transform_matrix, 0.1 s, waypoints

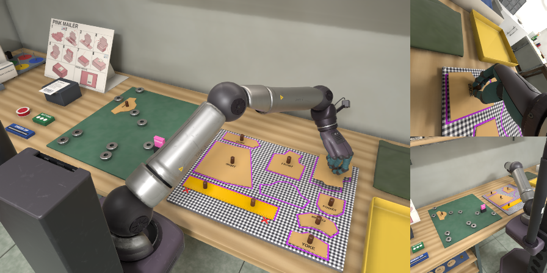R 572 -413 50, 0 0 -100, -56 -83 0, 4, tips 14 38 124, 24 56 125, 6 58 125, -10 42 56, -22 42 51. Base. Camera -260 -371 746, 70 36 -61, 45 -89 -1
matrix: 0.826 -0.563 0.002 0.572 -0.563 -0.826 0.002 -0.413 0.001 -0.002 -1.000 0.050; gripper: 0.004; thumb: 0.014 0.038 0.124; index: 0.024 0.056 0.125; middle: 0.006 0.058 0.125; ring: -0.010 0.042 0.056; little: -0.022 0.042 0.051
base: 0.000 0.000 0.000

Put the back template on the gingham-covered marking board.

matrix: 0.827 -0.562 0.003 0.572 -0.562 -0.827 0.000 -0.412 0.003 -0.001 -1.000 0.046; gripper: 0.000; thumb: 0.016 0.051 0.119; index: 0.023 0.050 0.123; middle: 0.006 0.053 0.123; ring: -0.010 0.043 0.056; little: -0.021 0.041 0.052
